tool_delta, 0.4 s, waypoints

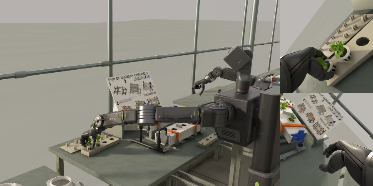R 413 489 2001, -13 99 5, -92 -14 37, 27, tips 12 19 104, 20 59 106, 6 60 106, -8 34 56, -18 33 50. L -264 679 1507, -9 100 -2, 78 6 -62, 29, tips 13 -17 105, 18 -60 106, 3 -58 105, -10 -53 102, -23 -56 92. Base. Camera 1545, 0 24 97, 100 -2 0

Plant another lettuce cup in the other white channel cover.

R500500500500500500501t500500500i500500500m500499500r500500499l500500500 L499501443500500500498t500497500i500502500m500500500r500500500l500499500 B500500500
